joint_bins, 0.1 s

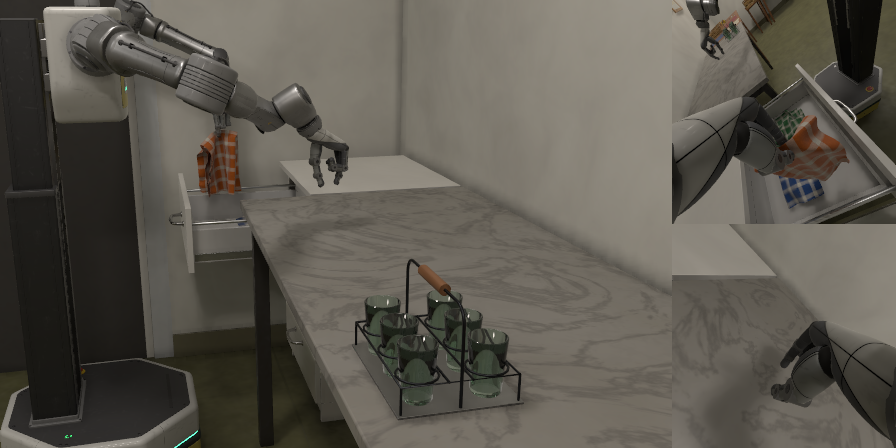R joints 49 69 -71 119 36 -51 61, 618 -263 923, 0 0 -100, 96 29 0, 17, tips 15 27 134, 16 74 136, 7 47 80, -11 43 71. L joints 42 100 -65 104 129 -60 -90, 432 539 940, 0 14 -99, 0 99 14, 0, tips 17 -42 133, 18 -59 134, 7 -48 68, -11 -47 60. Torso joints 774. Base. Camera 145 -2074 1319, 25 93 -26, 96 -26 0

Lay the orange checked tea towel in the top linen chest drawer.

128 128 128 128 128 128 128 43 128 128 128 128 128 128 128 128 128 128 128 128 125 127 127 124 131 131 127 0 128 128 128 128 128 128 128 128 128 128 128 128 128 128 128 128
